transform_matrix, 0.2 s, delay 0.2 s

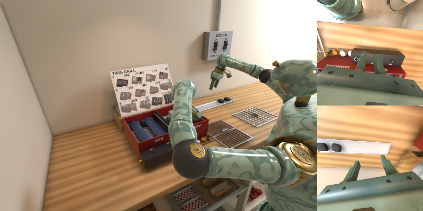R 640 -356 196, 24 0 -97, 2 100 1, 61. L 479 264 180, 0 -1 -100, 48 88 -1, 21. Base. Camera 142 755 606, 63 -65 -43, -73 -68 -4
right matrix: -0.971 0.018 0.238 0.640 0.020 1.000 0.004 -0.356 -0.238 0.009 -0.971 0.196; gripper: 0.061
left matrix: -0.879 0.477 -0.004 0.479 0.477 0.879 -0.010 0.264 -0.001 -0.011 -1.000 0.180; gripper: 0.021
base: 0.000 0.000 0.000

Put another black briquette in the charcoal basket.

right matrix: -0.885 0.411 0.218 0.637 0.400 0.912 -0.093 -0.476 -0.237 0.005 -0.972 0.191
left matrix: -0.879 0.477 -0.004 0.479 0.477 0.879 -0.009 0.264 -0.001 -0.010 -1.000 0.180
